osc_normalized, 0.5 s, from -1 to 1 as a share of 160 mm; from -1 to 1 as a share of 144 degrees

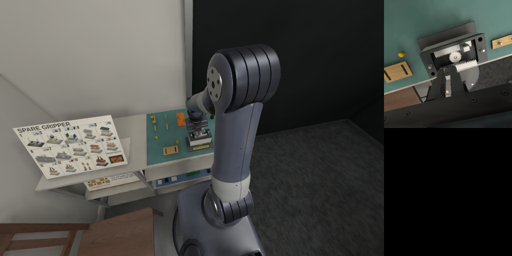R 422 19 141, 0 -9 -100, -1 -100 9, 12. Base. Head -13 52. Camera 14 151 732, 60 -15 -79, -23 -97 1

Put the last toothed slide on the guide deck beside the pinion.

[0.004, -0.022, -0.044, 0.034, 0.008, -0.001, 1.00, 0.000, 0.000, 0.000, 0.000, 0.000]
